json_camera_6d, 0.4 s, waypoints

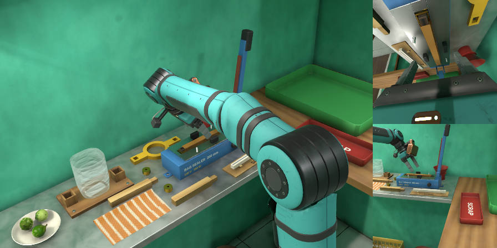R 35 14 1277, 46 54 71, -61 -39 69, 91. Camera 1656, -7 -84 -53
{"arm": {"position": [0.035, 0.014, 1.277], "rotation": [-0.644, 0.750, -0.148, -0.610, -0.388, 0.691], "gripper": 0.091}}

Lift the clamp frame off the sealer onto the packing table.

{"arm": {"position": [0.056, 0.039, 1.309], "rotation": [-0.644, 0.751, -0.149, -0.611, -0.387, 0.691], "gripper": 0.091}}
